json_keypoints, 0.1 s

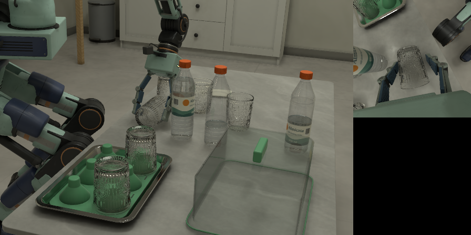R 389 -133 490, -24 -43 -87, -87 50 -1, 88. Base. Camera 384 -1471 1005, 6 93 -37, 100 -5 4
{"arm": {"points": [417.5, -81.3, 594.5, 435.4, -160.1, 490.7, 342.0, -106.4, 489.8]}, "base": [0.0, 0.0, 0.000]}

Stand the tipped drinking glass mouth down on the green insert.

{"arm": {"points": [399.8, -113.8, 607.1, 432.8, -165.0, 490.5, 340.0, -110.3, 490.0]}}
